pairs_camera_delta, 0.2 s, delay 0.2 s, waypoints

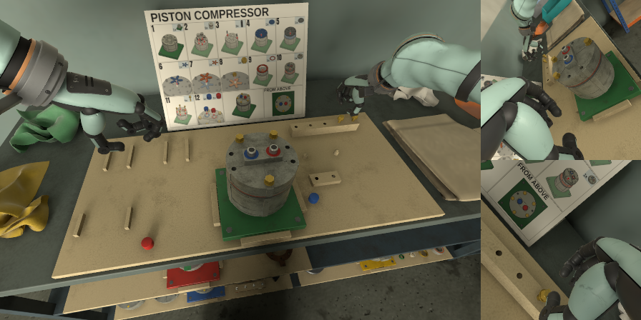R 271 -133 580, -1 63 77, -25 -75 61, 12, tips 14 22 91, 14 57 92, 5 37 62. L -150 -21 320, 0 63 78, -89 35 -29, 15, tips 14 -20 91, 14 -58 91, 5 -37 62. Base. Head -1 37. Camera 460, 0 -63 -78

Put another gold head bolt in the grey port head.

R: position x=+12 y=+2 z=+27 rotation rx=+0.4 ry=+3.5 rz=+3.6 grip=+1 thumb thumb_x=+0 thumb_y=+0 thumb_z=+0 index index_x=+0 index_y=+0 index_z=+0 middle middle_x=+0 middle_y=+0 middle_z=-1 | L: position x=+0 y=+0 z=+0 rotation rx=-0.1 ry=-0.3 rz=+0.0 grip=-1 thumb thumb_x=+0 thumb_y=+0 thumb_z=+0 index index_x=+0 index_y=+0 index_z=+0 middle middle_x=+0 middle_y=+0 middle_z=+0 | base forward=+1 left=-1 turn_left=+0.0
